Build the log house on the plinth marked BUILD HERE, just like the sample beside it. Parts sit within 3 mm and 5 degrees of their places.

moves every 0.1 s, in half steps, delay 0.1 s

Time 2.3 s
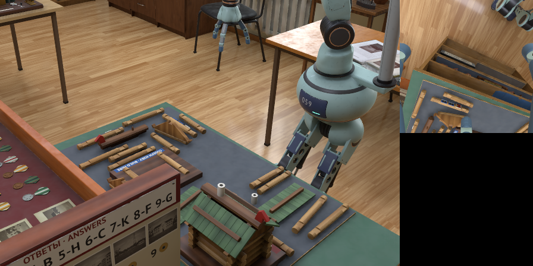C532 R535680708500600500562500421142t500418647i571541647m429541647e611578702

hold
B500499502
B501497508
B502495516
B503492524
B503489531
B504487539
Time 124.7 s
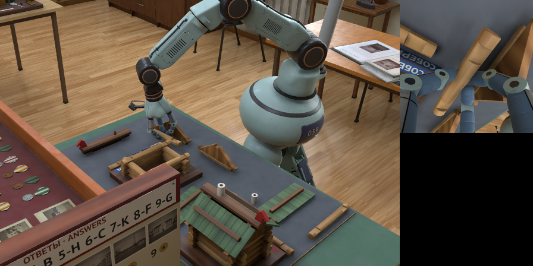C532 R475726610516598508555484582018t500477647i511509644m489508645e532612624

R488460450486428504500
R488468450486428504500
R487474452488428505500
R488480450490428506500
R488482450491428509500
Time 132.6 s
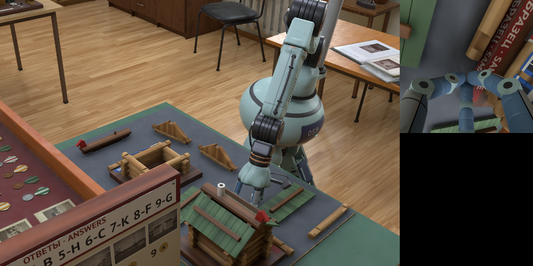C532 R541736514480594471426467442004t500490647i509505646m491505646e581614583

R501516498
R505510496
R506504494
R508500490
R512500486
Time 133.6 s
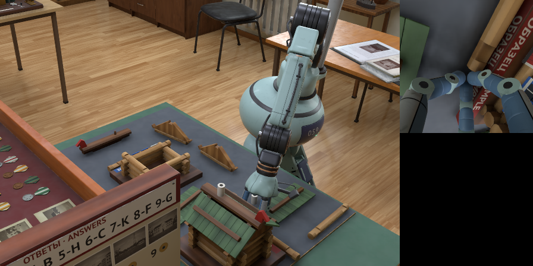C532 R547739507480594471426467442004t500490647i509505646m491505646e584618580

R520500479
R520500477
R520500477
R519500478
R520502479
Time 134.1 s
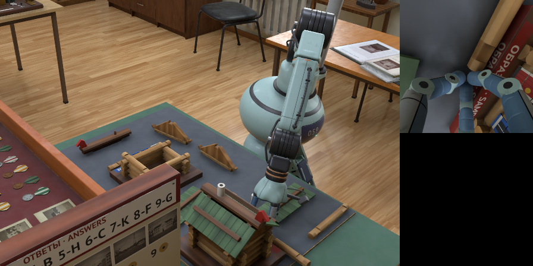C532 R553739501480594471426467442004t500490647i509505646m491505646e587620577

R519500481498498499500
R511500488
hold
R496498503
R493492508
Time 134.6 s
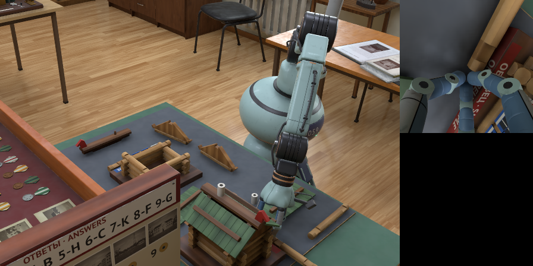C532 R556739498481594471426467442004t500490647i509505646m491505646e588621577

R492472510
R493458508
R494472506
hold
hold
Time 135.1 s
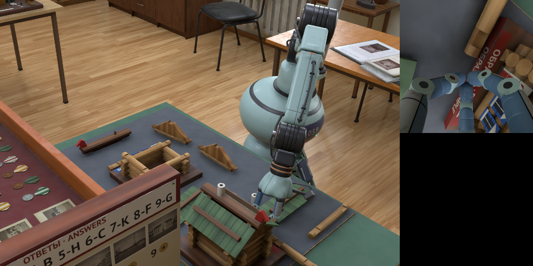C532 R554732500481594470426466442004t500490647i509505646m491505646e588617580

R501500498
R503496499t500494500i505503500m495503500
R501476498t500482500i516509500m485509500
R501452498502498501500
R502420496503490504500
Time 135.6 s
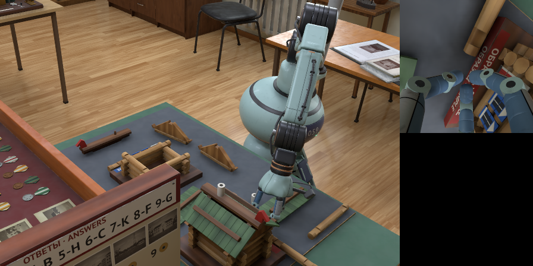C532 R554729499481594471426467442024t500479647i517510646m483510646e588614581

R505396496506480506500
R507384492510466510500m498501500
R508384489513454514500
R510392485516442516500
R513410484519436519500
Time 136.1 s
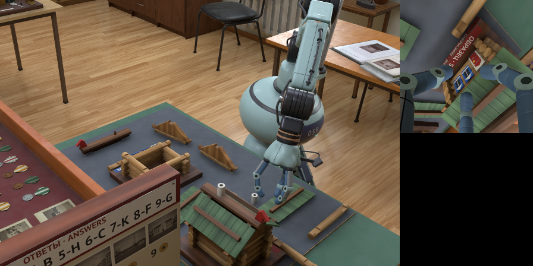C532 R556700497481594472451466420040t500472647i524514646m476514646e591603590

R514428483519432519500
R516444484520432518500
R513460484520432518500
R513470484518430517500
R513480484518430517500
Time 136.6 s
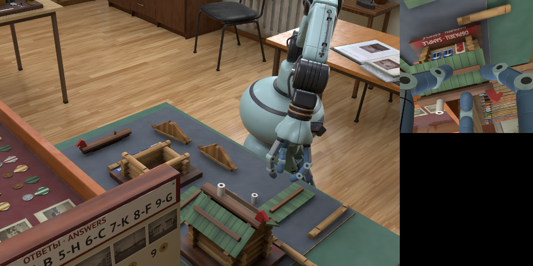C532 R560683493481595478516480403040t500472647i525514646m476514646e593604589

R513488484519430515500
R515498485519430515500
R515506485519430515500
R515512485519430515500
R513520484518430512500
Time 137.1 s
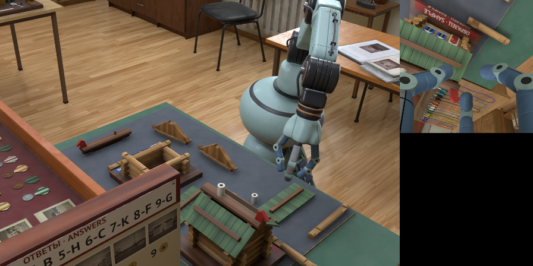C532 R564682489480596482574503433040t500472647i525514646m476514646e593610584

R513528484518430512500
R515536485518430512500
R516546484519430511500
R516556484519430511500
R515568485518430510500
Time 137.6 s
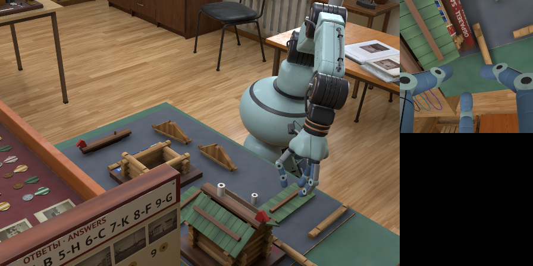C532 R568691485480597487598519496040t500472647i525514646m476514646e594620577

R515580485519430508500
R512598486519432508500
R512610486514438508500
R510612490511452506500
R508602493510466503500
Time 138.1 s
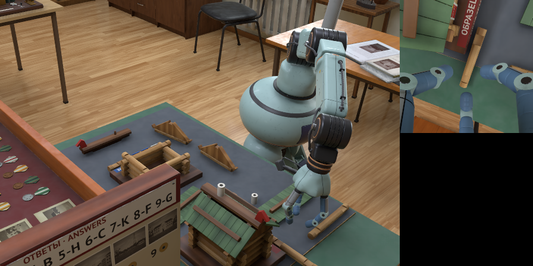C532 R571717481480598491579522557040t500472647i525514646m476514646e595636569

R505578496504482500500
R501554498500492500500
R500526500
hold
hold
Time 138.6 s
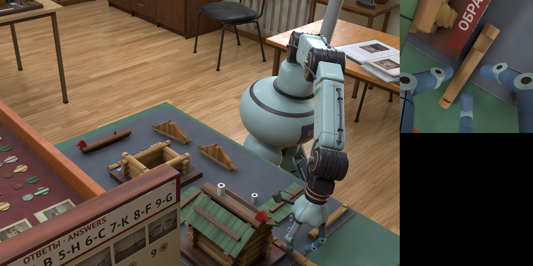C532 R572733480480598492571520567040t500472647i525514646m476514646e595644567

hold
R500508500
R500518500
R501522498
R500520500
R500518500
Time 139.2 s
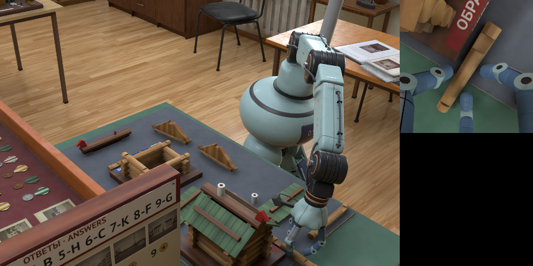C532 R572737480480598492571520567040t500472647i525514646m476514646e595646567

R500512500
R500506500
R500502500
hold
hold
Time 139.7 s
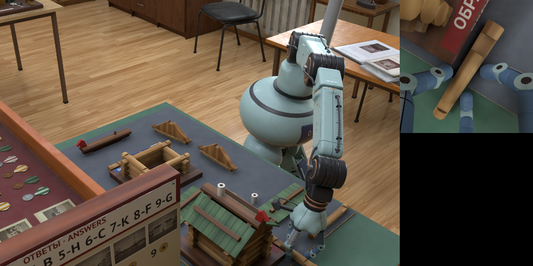C532 R572739480480598492571520567040t500472647i525514646m476514646e594647566

R500502500t500505500i491495500m504498500
hold
Rt500505500i496498500m504498500
Rt500505500i497498500m504497500
Rt500501500m504497500
Ri500499500m504497500
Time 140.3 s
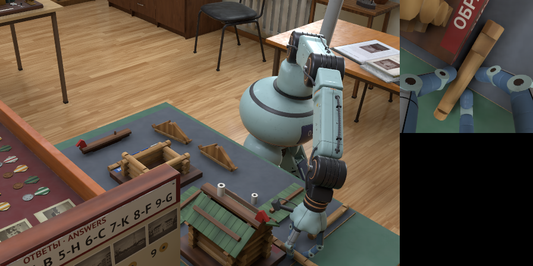C532 R572739480480598491571520567027t500477647i517511647m481511647e594647566

Rt500505498i496497498m503498498
Rt500509496i492495496m506496496
hold
R500502500t500509497m504496498
Rt500508497m504496498
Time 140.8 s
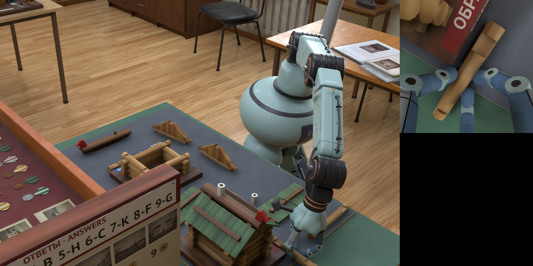C532 R572739480480598491571520567021t500479646i513510645m486510645e594647566

R500504500
R500490500502500501500
R500462500
R501428498
R500400500
R492388507498508499500
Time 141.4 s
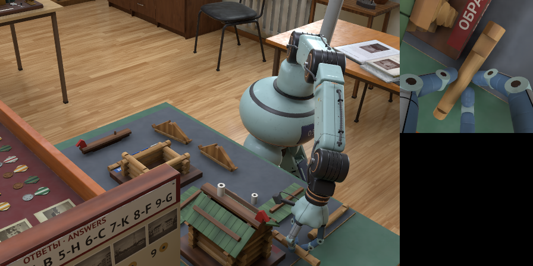C532 R572728480480598492571520567020t500479646i512510645m487510644e595640568

R481394519497520496500
R463408539496538491500
R445430559493558487500
R432450570493568487500
R428466573496572486500
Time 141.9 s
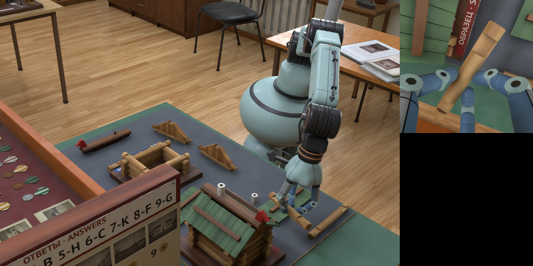C532 R563704491484598493591517537020t500479646i512510645m487510644e589619578

R427478574496574486500
R428484577498576487500
R429486575498574487500
R427490574500574488500
R427492574501574489500
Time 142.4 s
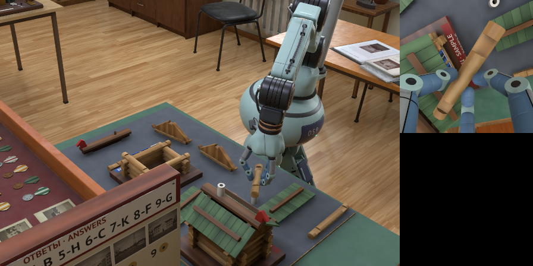C532 R543698511493600497594505468020t500479646i512510645m487510644e580607589

R427494576503574490500
R427496576506574489500
R427498576506574489500
R427500576507574492500
R428502577508574493500
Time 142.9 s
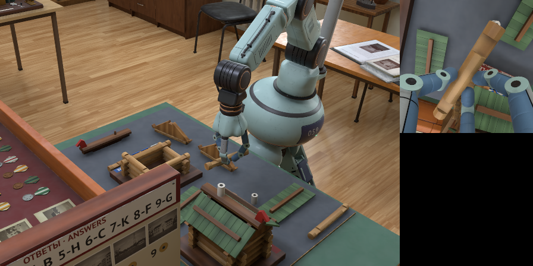C532 R523697533503600502550500413020t500479646i512510645m487510644e568603597

R427504579508574493500
R425506580510574494500
R425510580513574493500
R426514578515574494500
R425520580514572496500
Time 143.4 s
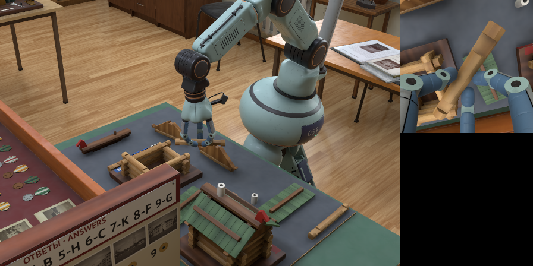C532 R503699555512599506481508402020t500479646i512510645m487510644e554605604

R424530581515572497500
R429544575515566497500
R440562563513554498500
R459566541509534500500
R481558519506516501500
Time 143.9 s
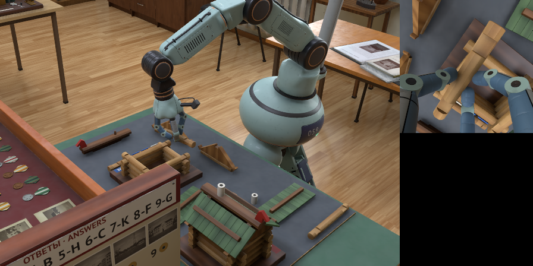C532 R485711574520598509430520432020t500479646i512510645m487510644e539615609

R496538507
hold
R500502500
hold
hold
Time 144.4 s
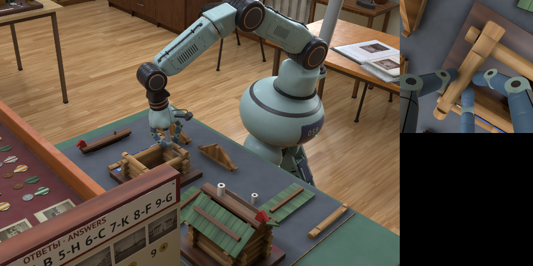C532 R483718576520598510427521435020t500479646i512510645m487510644e538618608

hold
R503502499502500501500
R503506499
R503508499502498501500
R500510500
R500510500
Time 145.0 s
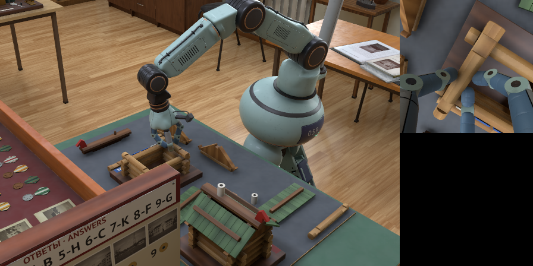C532 R484719576519598511428522434020t500479646i512510645m487510644e538618608

R500510500
R500510500
R500508500
R500506500
R500506500
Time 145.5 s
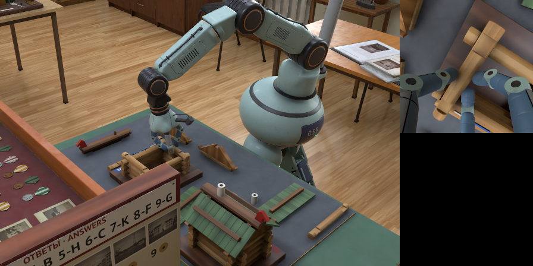C532 R484721576519598511428522434020t500479646i512510645m487510644e537619607

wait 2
Rt500507498
Rt500504498i501497499m499498500
Rt500498500i507501501m493501502
Rt500494500i511504502m489504502
Rt500494500i512504502m489504502
Rt500495500i509503501m492503501
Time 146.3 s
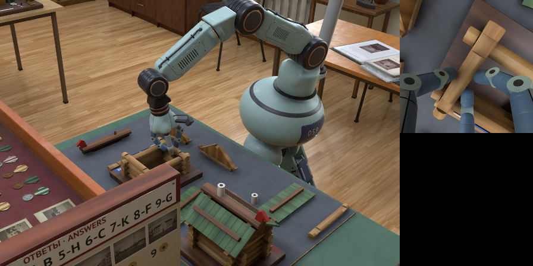C532 R484722576519598511428522434032t500475646i519512646m480512646e537620607

Rt500498500i504501500m497501500
Ri501500500
R500496500i499500500m501500500
R500478500
R504460497
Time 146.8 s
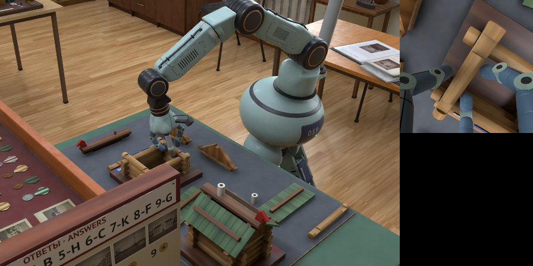C532 R484721576519598511428522434041t500472646i525514646m475514646e538619608

R523458487497492501500
R546464475496482500500
R577478460493470501500
R600490445490460501500
R610498440490456501500
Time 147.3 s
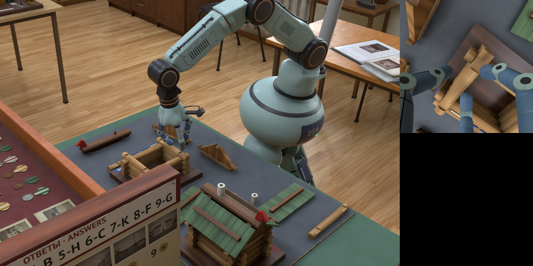C532 R496713569516598510440518422040t500472646i524514646m476514646e551608605

R613504439491456500500
R615510440491454500500
R612512441491456500500
R612514441490456501500
R613516439492456502500
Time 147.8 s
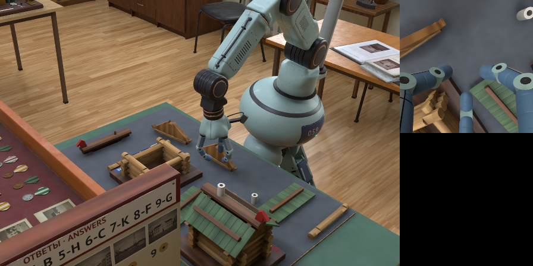C532 R527715552511599507478510403040t500472646i524514646m476514646e569601599

R612518441493456501500
R610520441493456501500
R611522442492456502500
R612522441494458503500
R610522441495458502500
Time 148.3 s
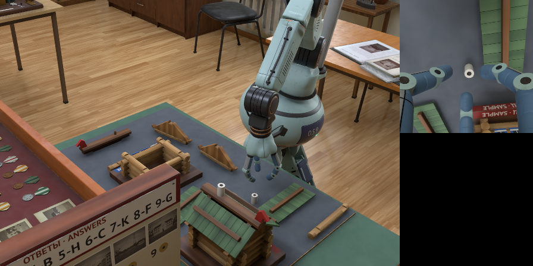C532 R558720536506600505520503402040t500472646i524514646m476514646e586602591

R612524441495458502500
R612526441495458502500
R610528441496458503500
R606530444496462503500
R597530448496466503500
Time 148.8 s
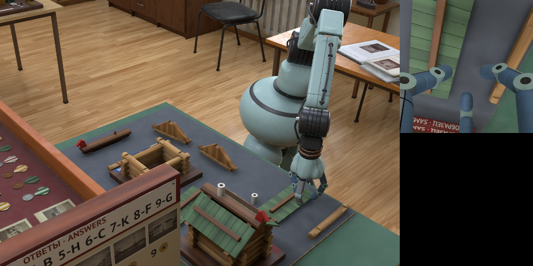C532 R589727519502600503557501418040t500472646i524514646m476514646e601611582

R570528463496474503500
R545524477497484501500
R522514489
hold
hold
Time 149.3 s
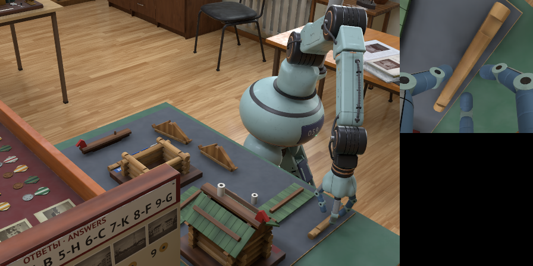C532 R603733512500600501570501429040t500472646i524514646m476514646e607617579

hold
hold
R498510499
R498520499499498502500
R498522499
